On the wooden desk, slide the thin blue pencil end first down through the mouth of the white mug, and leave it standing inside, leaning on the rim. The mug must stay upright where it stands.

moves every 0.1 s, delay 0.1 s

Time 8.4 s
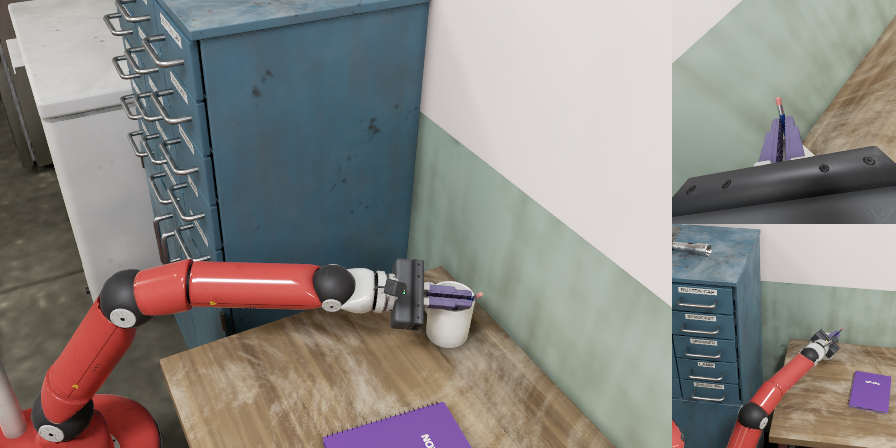C537 R558694456599511499493549413006e412697460

R499499501
hold
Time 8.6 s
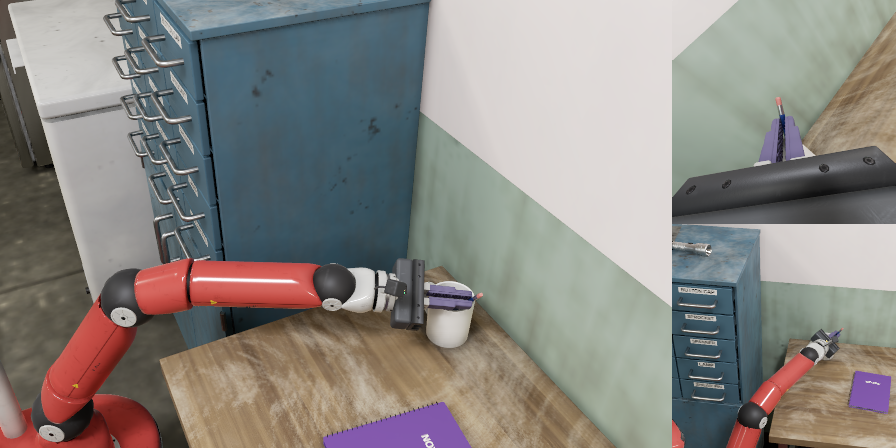C537 R558694456599512498493550413006e413697461

R499499500500500500522
hold
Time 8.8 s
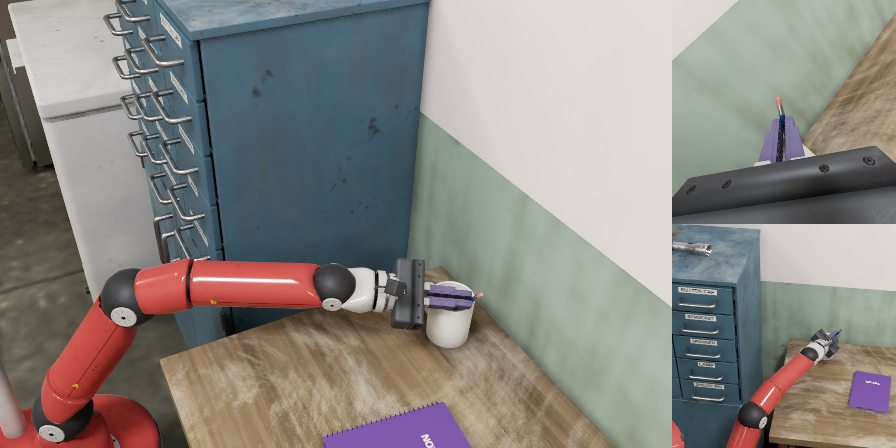C537 R558694456599512498493550413006e413697461

hold
hold
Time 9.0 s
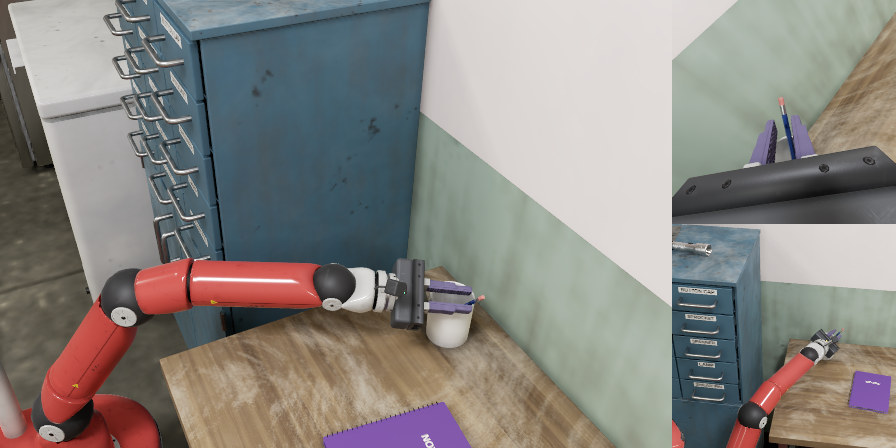C537 R558694456599512499493550413028e413697461

R497498500500500500514
R486494500
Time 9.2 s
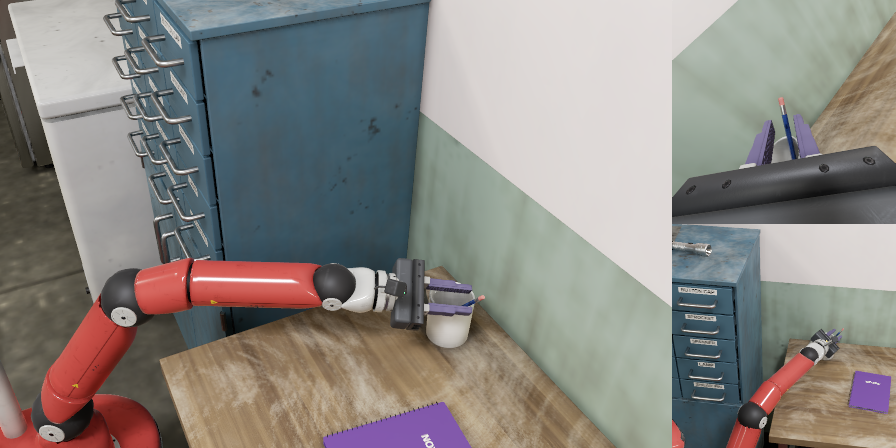C537 R558694456599512499493550413042e412696461

R472488500500500500524
R462480500
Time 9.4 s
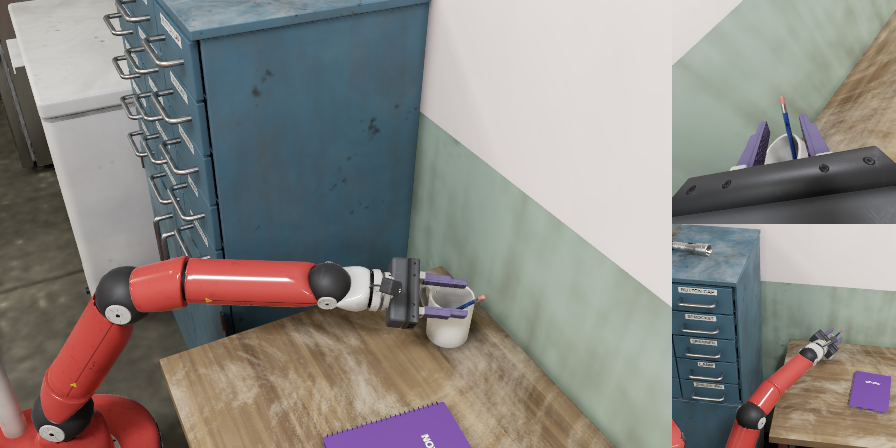C537 R554693456599512498493550413049e410695461

R461476501500500500540
R464474501500500500540
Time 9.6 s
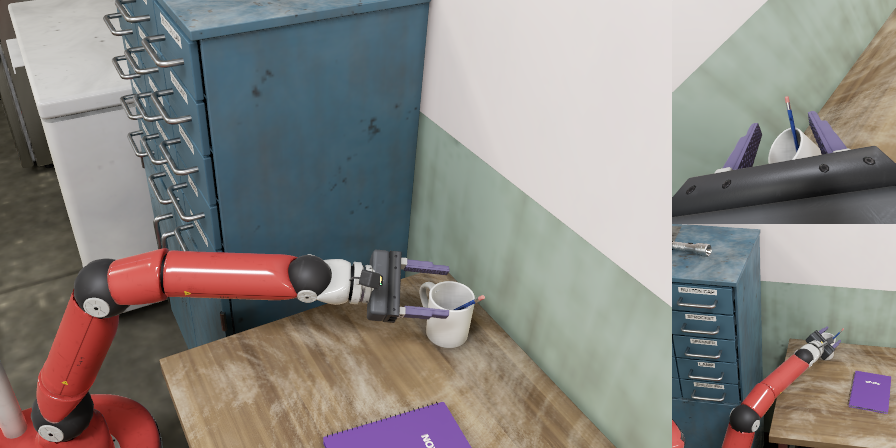C537 R546688457599512499493550413072e403691461

R470476500500500500530
R482485499
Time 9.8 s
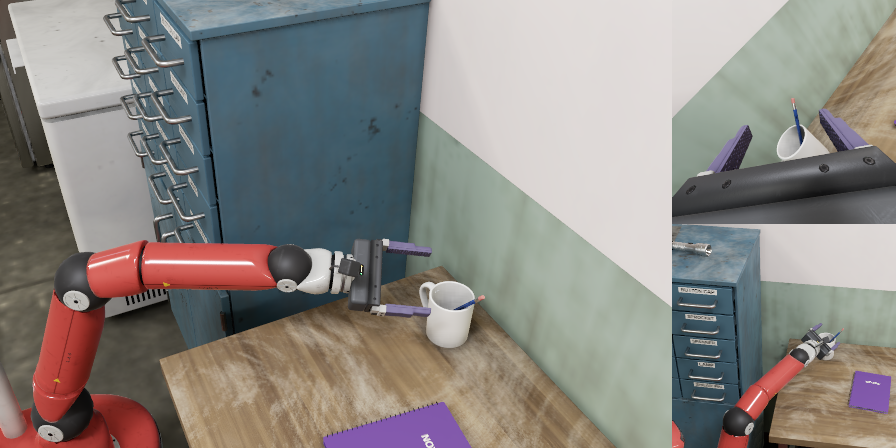C537 R538683457599511499493550413101e395688461

R494495499
hold
